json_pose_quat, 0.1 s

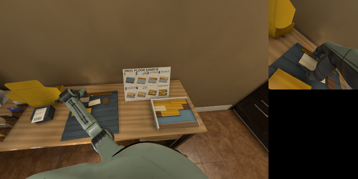R 396 628 953, 4 3 -100, 86 51 6, 52, tips 20 19 148, 31 91 150, 8 91 150, -13 51 67. Base. Head 23 49. Camera 102 31 1655, 61 26 -75, 39 -92 0
{"arm": {"position": [0.396, 0.628, 0.953], "rotation": [0.011, 0.493, 0.869, 0.025], "gripper": 0.052, "thumb": [0.020, 0.019, 0.148], "index": [0.031, 0.091, 0.150], "middle": [0.008, 0.091, 0.150], "ring": [-0.013, 0.051, 0.067]}, "base": [0.000, 0.000, 0.000], "head": [0.398, 0.848]}

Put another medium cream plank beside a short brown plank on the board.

{"arm": {"position": [0.413, 0.576, 0.960], "rotation": [0.011, 0.494, 0.869, 0.021], "gripper": 0.038, "thumb": [0.020, 0.028, 0.147], "index": [0.030, 0.087, 0.149], "middle": [0.008, 0.086, 0.149]}}
